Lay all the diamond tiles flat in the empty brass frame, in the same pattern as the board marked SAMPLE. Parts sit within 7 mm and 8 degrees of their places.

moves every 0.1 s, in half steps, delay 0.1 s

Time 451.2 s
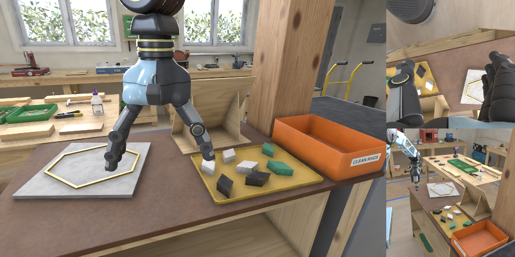C523 R482550341501600500400501496152t500408676i530590678m500590678r470590678e572422301

hold
Ri500503499r500503499
Ri500513494r500513494
Ri500520490r500520490
Ri500528483r500528483
Ri500522485r500522485
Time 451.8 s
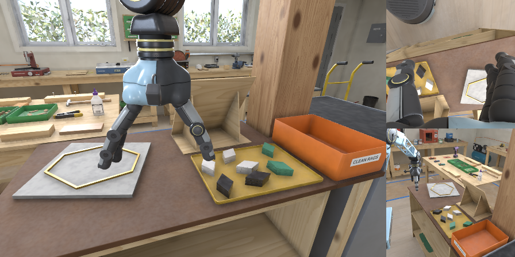C523 R482550341501600500400501496152t500408676i530606671m500590678r470606671e572422301

Ri500512491r500512491
Ri500506495r500506495
Ri500503497r500503497
hold
R503498507500504500500t500501500m500499500
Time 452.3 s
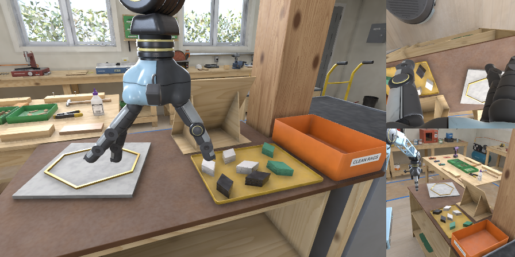C523 R482550341501600500400501496152t500407676i530622659m500590678r470622659e572422301

R505494516502510501500t500508503i500501499m500488504r500501499
R511488533502520501500t500501500i500503497m500499500r500503497
R515482548502532501500t500503499m500498499
R519476563503540502500t500502499i500504496m500501498r500504496
